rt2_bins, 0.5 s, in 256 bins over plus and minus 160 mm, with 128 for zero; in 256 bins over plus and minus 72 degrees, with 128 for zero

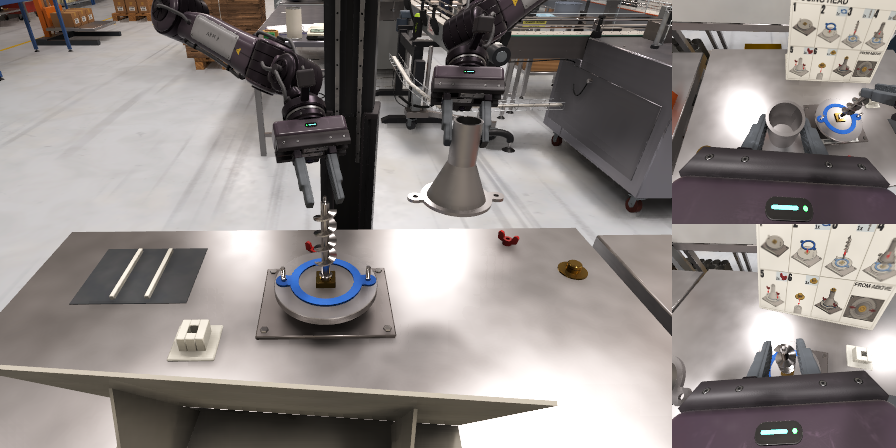R 533 40 987, 70 33 -63, 42 -91 0, 34. L 404 248 1041, 77 2 -63, 2 -100 0, 45. Base. Camera 1079 142 1296, -83 -13 -54, -15 99 0

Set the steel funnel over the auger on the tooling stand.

0 96 96 148 128 128 128 176 153 88 161 128 128 128 173 128 128 128
